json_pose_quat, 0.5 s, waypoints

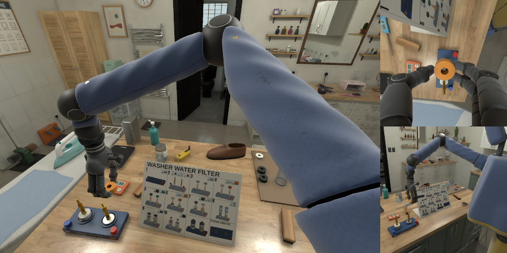R 673 165 241, -1 0 -100, -93 36 1, 39, tips 0 -31 176, 15 31 178, -15 30 178. Base. Camera 145 -25 787, 83 -22 -51, -25 -97 0
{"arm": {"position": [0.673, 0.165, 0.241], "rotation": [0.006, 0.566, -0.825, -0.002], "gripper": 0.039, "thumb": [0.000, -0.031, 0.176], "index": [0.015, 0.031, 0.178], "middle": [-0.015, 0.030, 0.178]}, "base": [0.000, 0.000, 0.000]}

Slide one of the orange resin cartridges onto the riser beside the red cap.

{"arm": {"position": [0.677, 0.211, 0.192], "rotation": [-0.003, 0.557, -0.831, -0.003], "gripper": 0.025, "thumb": [0.000, -0.022, 0.173], "index": [0.015, 0.022, 0.176], "middle": [-0.015, 0.022, 0.176]}}
